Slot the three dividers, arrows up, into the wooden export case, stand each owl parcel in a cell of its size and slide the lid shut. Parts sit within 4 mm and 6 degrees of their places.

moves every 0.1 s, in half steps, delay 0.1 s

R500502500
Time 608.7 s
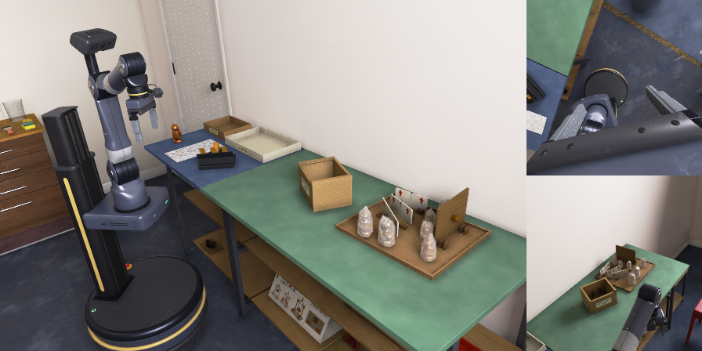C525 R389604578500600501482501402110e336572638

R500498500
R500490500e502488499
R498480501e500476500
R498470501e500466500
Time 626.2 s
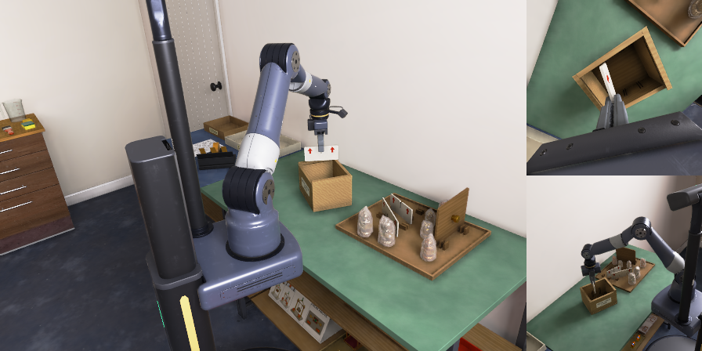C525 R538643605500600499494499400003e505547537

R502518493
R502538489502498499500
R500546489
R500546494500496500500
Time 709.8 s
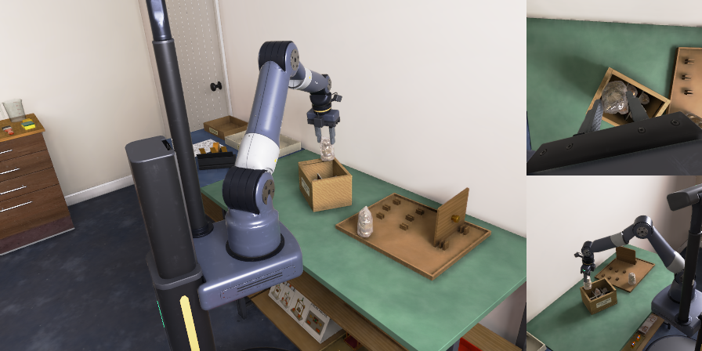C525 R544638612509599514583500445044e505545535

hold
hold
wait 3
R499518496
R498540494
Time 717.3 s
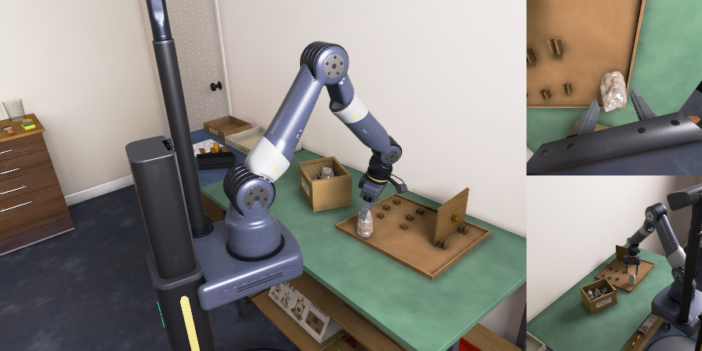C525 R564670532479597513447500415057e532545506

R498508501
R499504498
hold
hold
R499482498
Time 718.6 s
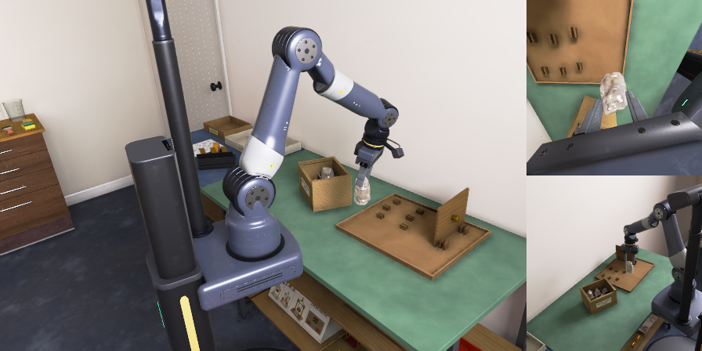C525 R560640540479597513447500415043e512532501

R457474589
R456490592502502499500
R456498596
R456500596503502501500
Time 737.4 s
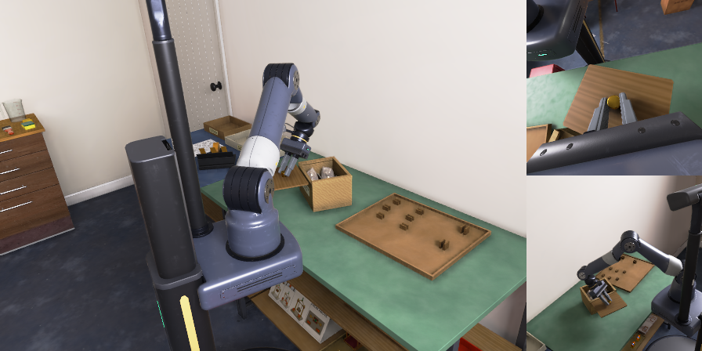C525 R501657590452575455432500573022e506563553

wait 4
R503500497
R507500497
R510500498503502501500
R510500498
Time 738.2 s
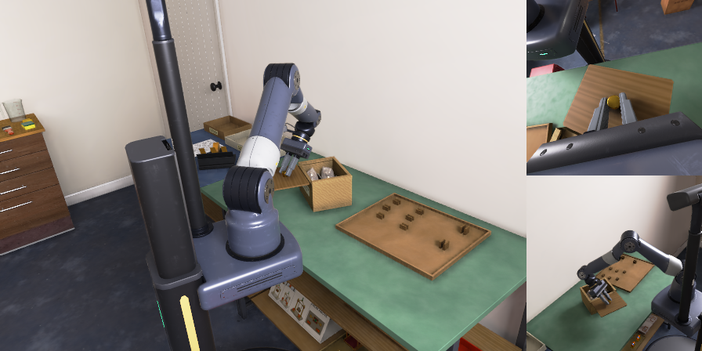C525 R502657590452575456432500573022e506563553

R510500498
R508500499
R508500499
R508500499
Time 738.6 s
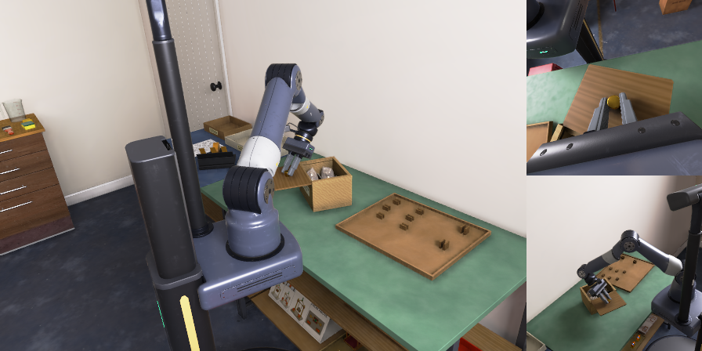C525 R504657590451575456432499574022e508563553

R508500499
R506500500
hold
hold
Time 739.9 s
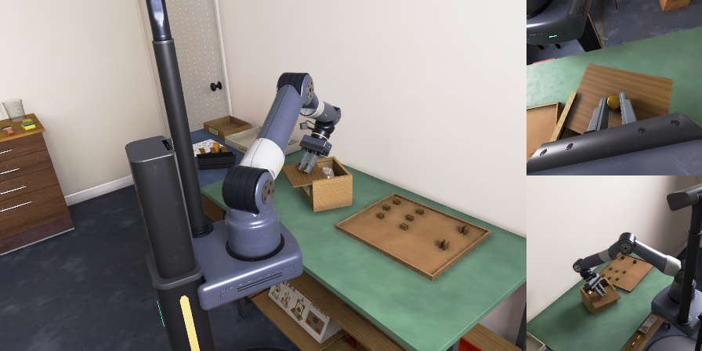C525 R523657594451575456432499573022e518574555

R554502507
R549502505
R537500503
R523500500
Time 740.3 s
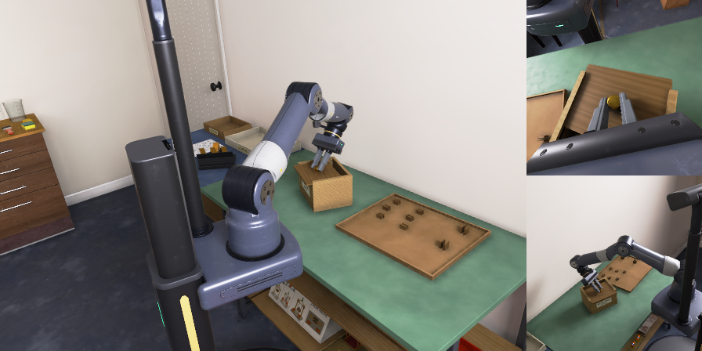C525 R534658597451575456432498573022e523581555

R516500496
R514500497
hold
hold
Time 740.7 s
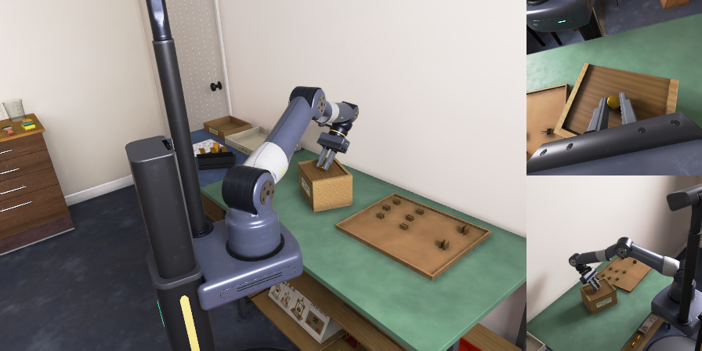C525 R537658597451575456432498573022e525583556

hold
hold
hold
R499500498500500500500
hold
hold
hold
R499500498
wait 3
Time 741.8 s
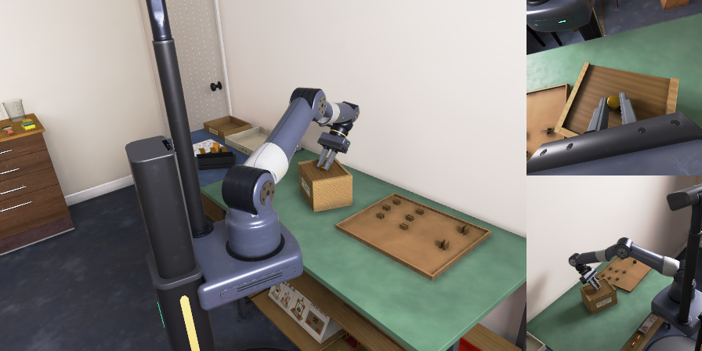C525 R537658597451575456432498573022e525584556

R499500496500500500523
R500500496
R502500495499500498500
R500502496
hold
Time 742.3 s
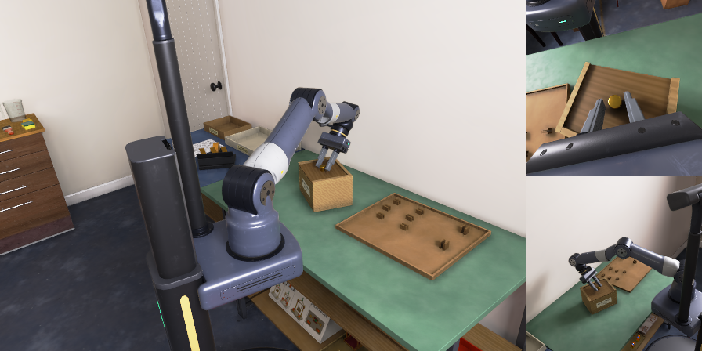C525 R538658597451575456432499573045e525583556

hold
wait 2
R499496496
R499480496
R497460497502500499500
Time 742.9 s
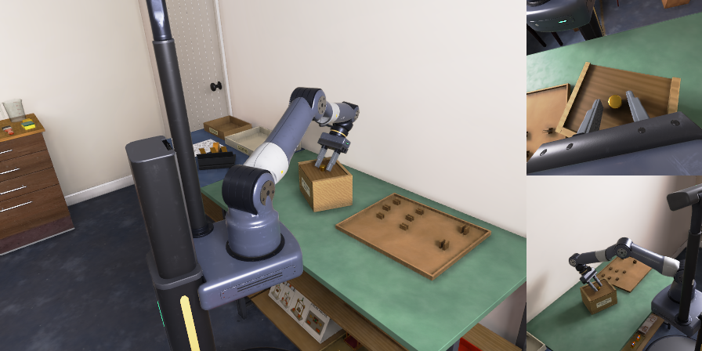C525 R537657597451575456432499573045e524582555

R493438498508500493500
R490424497513500484500
R486418497516500481500
R486424497518500480500
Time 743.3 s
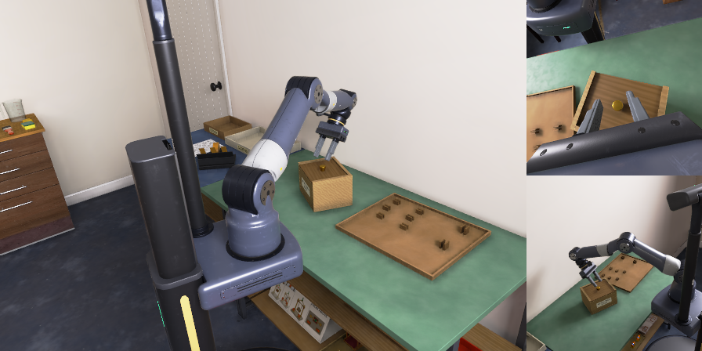C525 R536642597458582461432499574045e519566549

R489444498513500484500
R493462498509500490500
R497484499
R499496498502500499500
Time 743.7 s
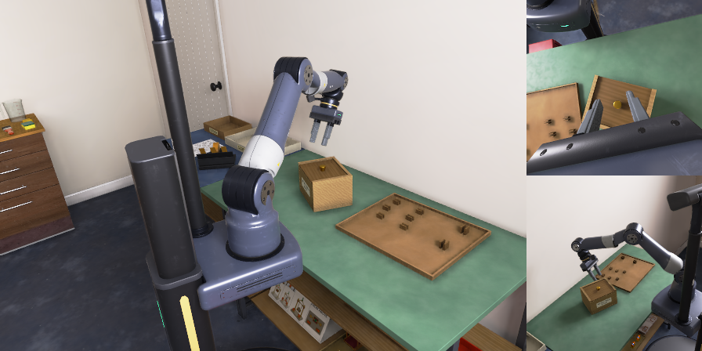C525 R534631597466589469432500573045e514557544

hold
hold
R499502496
hold
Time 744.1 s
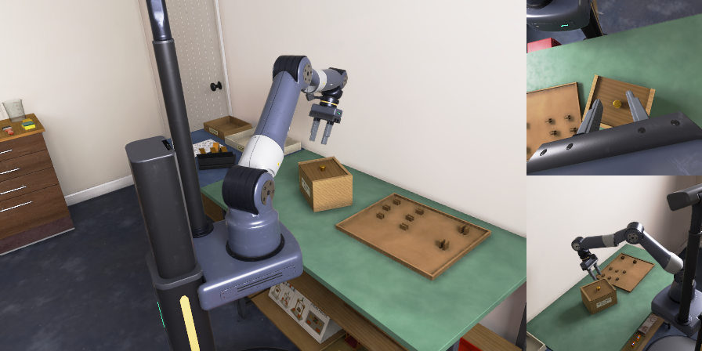C525 R534631597466589470432499573045e514556544

hold
hold
hold
hold
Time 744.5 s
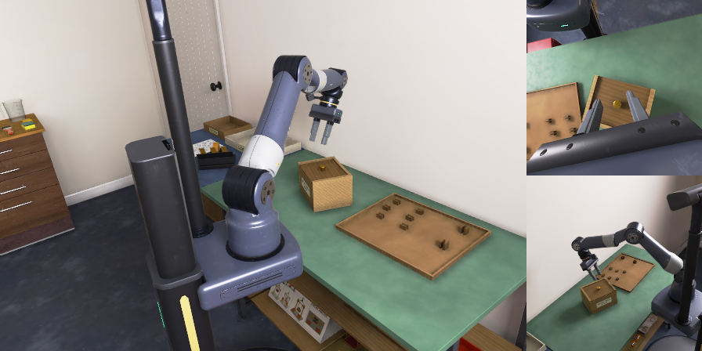C525 R534631597466589470432499573045e514556544

hold
hold
hold
hold
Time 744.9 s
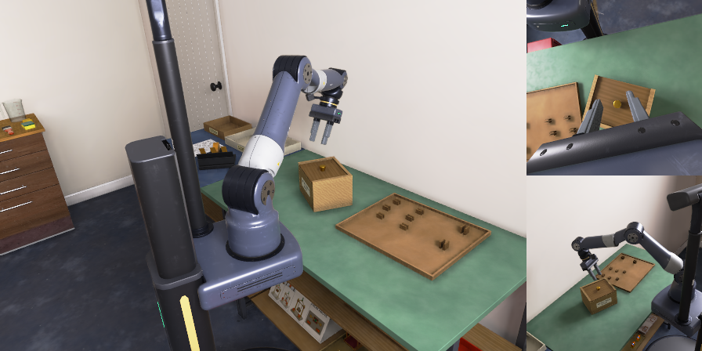C525 R534631597466589470432499573045e514556544

done
